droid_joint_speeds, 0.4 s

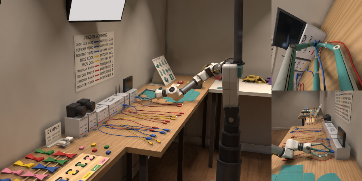R joints 71 63 -107 89 -42 -35 -43, 773 -367 41, 97 1 -24, -24 4 -97, 7, tips 0 -16 201, 5 4 199, -6 3 200. Torso joints 335. Base. Camera -155 2176 717, 35 -91 -22, -93 -36 0

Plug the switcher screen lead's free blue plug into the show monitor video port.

[0.00, 0.00, 0.00, 0.00, 0.00, 0.00, 0.00, 1.00, 0.000, 0.002, -0.005, -0.021, -0.013, -0.010, -0.003, 0.019, 0.004, 0.000, 0.000, 0.000, 0.000]
